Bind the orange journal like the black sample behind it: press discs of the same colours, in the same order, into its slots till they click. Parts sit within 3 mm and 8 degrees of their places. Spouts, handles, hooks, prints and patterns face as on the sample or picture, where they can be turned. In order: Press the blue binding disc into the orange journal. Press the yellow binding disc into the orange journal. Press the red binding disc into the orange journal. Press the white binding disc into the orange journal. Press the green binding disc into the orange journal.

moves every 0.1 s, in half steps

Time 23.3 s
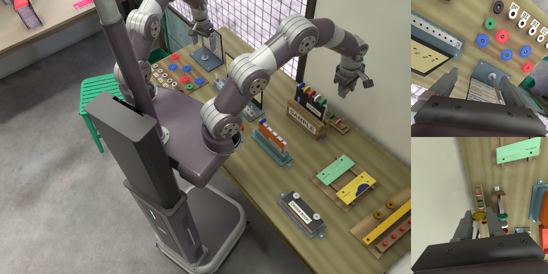C554 R599744469514599510420517442032e542650437 L467765572500600500420500561094e444659527

R383490485497500505500
R381500484
R380506486497500505500
R383512485497500505500
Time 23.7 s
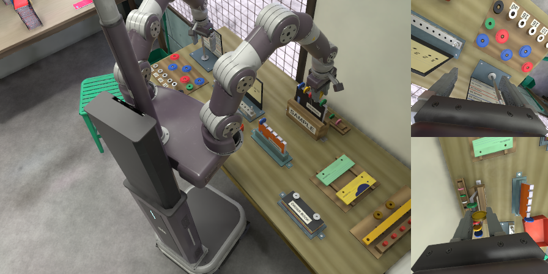C554 R575744466512599508420514442032e529639435 L467765572500600500420500561094e444660527

R383518485497500508500e457472501 Le502504501
R383526485497500508500
R386532485495500507500
R387536483497502505500
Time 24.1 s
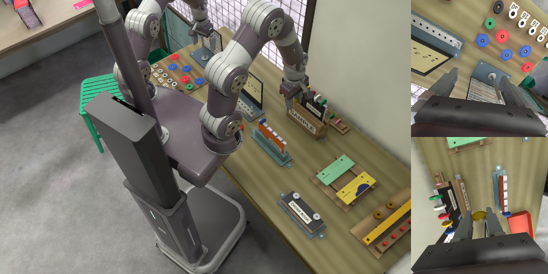C554 R552750463508600505419509442032e520635436 L467765572500600500420500561094e444660527

R391540484498502506500
R400554485498502506500
R415562488498500506500
R446556493
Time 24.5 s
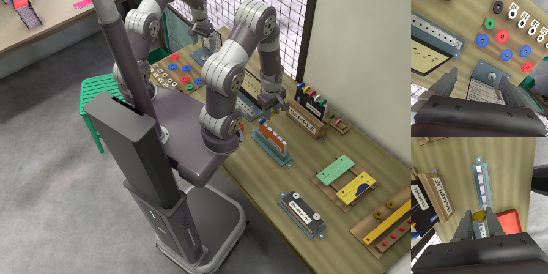C554 R533762461505600503418506443032e516638441 L467765572500600500420500561094e444660527

R473544496499500502500
R491524496
hold
hold
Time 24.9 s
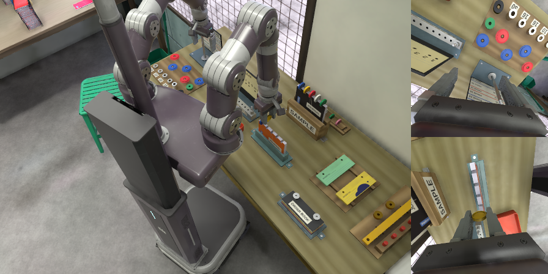C554 R531766460505600503418505443032e517642444 L467765572500600500420500561094e444660527

hold
hold
R498500499
R498506499
R500516497
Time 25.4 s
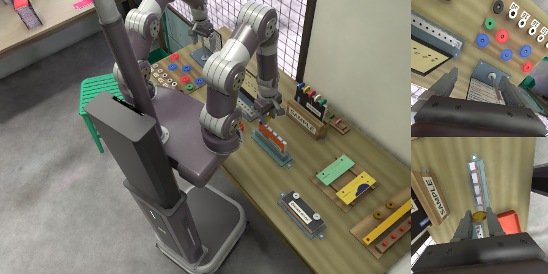C554 R531767460504600503418505443032e517642444 L467765572500600500420500561094e444660527

R500528497
R500538497
R498538499
R498528499
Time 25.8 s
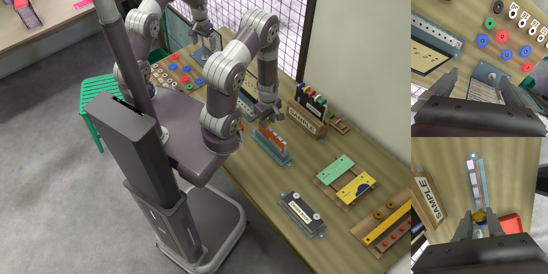C554 R531774460504600502418505443032e518649446 L467765572500600500420500561094e444660527

R500520497
R500516497
R498514499
R498514499
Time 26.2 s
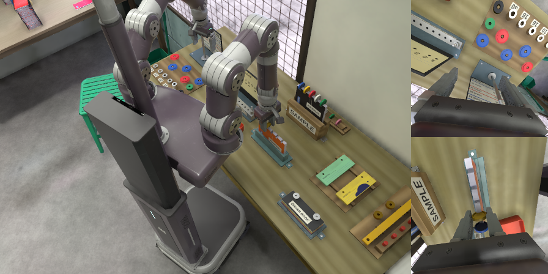C554 R531778460505600503418505443032e518653446 L467765572500600500420500561094e444660527

hold
R500506497
R500500497
R500496497
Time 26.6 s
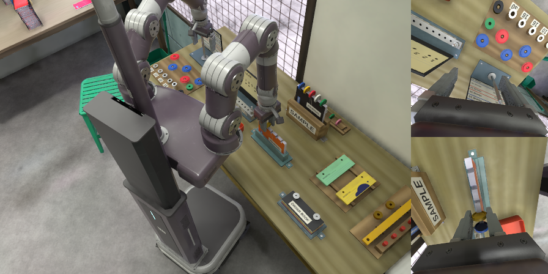C554 R531778460505600503418505443032e518653446 L467766572500600500420500561094e444660527

R498492499
R497490498
R498490499
R500494497
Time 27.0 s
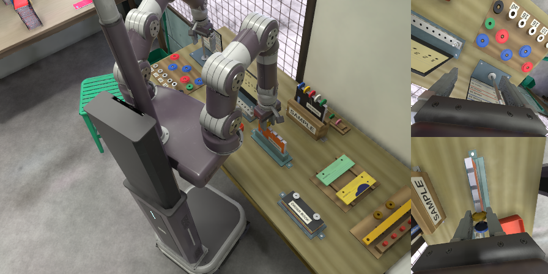C554 R531777460505600503418506443032e518652446 L467765572500600500420500561094e444660527

hold
hold
hold
hold
hold
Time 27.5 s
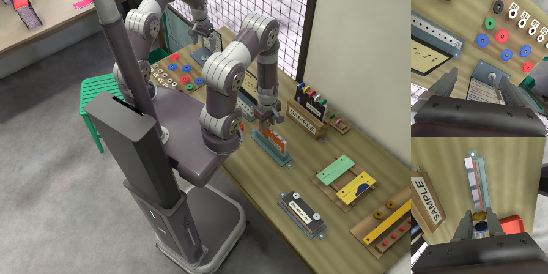C554 R531777460505600503418505443032e518652446 L467765572500600500420500561094e444660527

hold
R500498497
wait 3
R498502499
R498506499
R500510497
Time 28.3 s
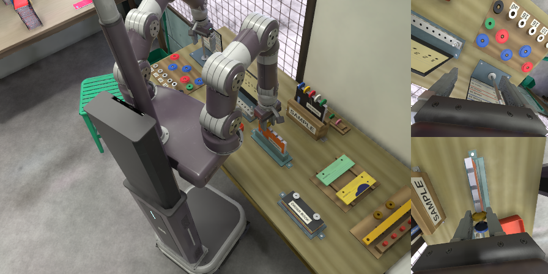C554 R531777460505600503418505443032e518652446 L467765572500600500420500561094e444660527

R500510497
R500508497
R500512497
R500510497
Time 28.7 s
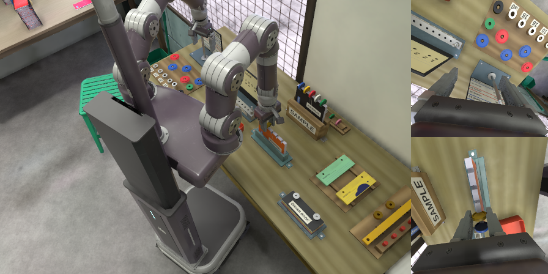C554 R531778460505600503418506443032e519653446 L467765572500600500420500561094e444660527

R500508497499500502514
R500506497
hold
hold
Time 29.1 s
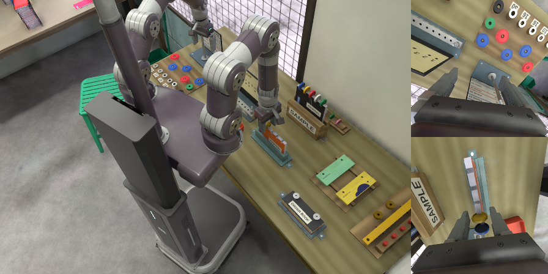C554 R531779460504600502418505443046e519654447 L468765572500600500420500561094e444660527

R497494498503500500500
R497484498
R500466500
R505438503
